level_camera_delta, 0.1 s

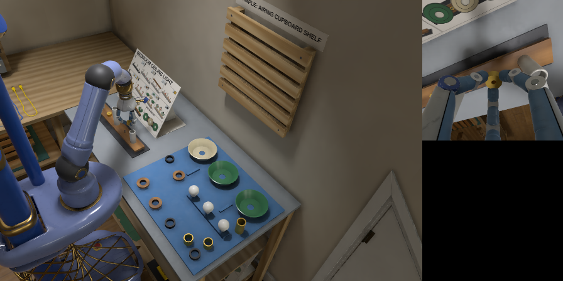R -309 1095 1214, 1 100 0, -22 0 -97, 19, tips 0 -16 146, 16 10 146, -15 10 146. Base. Camera 1200, 6 70 71, 100 -8 0

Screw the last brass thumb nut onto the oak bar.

R476517497500496501485t500515492i480489488m518490489
